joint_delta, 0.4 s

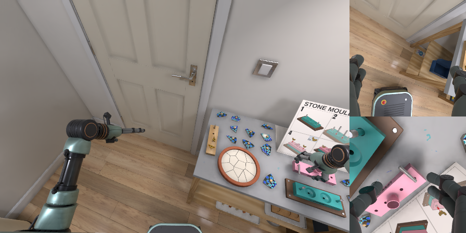R joints -11 57 79 54 -62 -33, 402 -605 83, 19 -11 -98, 89 44 12, 68, tips 0 -48 146, 12 36 147, -12 39 147. L joints 1 16 111 34 -81 105, 513 221 181, 45 -34 -83, 2 -92 39, 126, tips 0 75 145, 12 -74 147, -12 -74 147. Torso joints 847. Base. Camera 128 0 802, 62 1 -78, 1 -100 0

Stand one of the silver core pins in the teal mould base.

R426531552478596784468t500517500i500484500m500481500 B500500500
